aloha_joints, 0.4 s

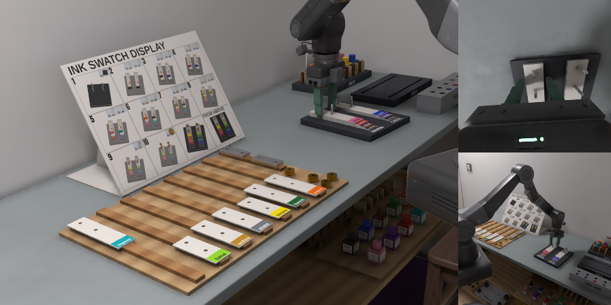R joints -1 61 68 0 50 -16, 663 -54 44, 0 0 -100, 30 -96 0, 47. Torso joints 466. Base. Camera -626 911 566, 82 -43 -37, -48 -88 -4
[-0.018, 1.072, 1.187, 0.001, 0.880, -0.283, 0.43, 0.466, 0.000, 0.000, 0.000]

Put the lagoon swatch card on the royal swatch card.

[-0.044, 0.988, 1.211, 0.001, 0.939, -0.257, 0.43, 0.466, 0.000, 0.000, 0.000]
